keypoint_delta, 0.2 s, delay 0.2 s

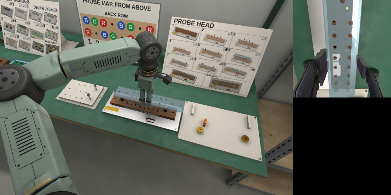R 3 537 437, 1 100 0, 30 -1 95, 55. Base. Camera 621, -1 77 63, 100 1 0

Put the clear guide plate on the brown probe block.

R476512504502500508496500490 B500500500
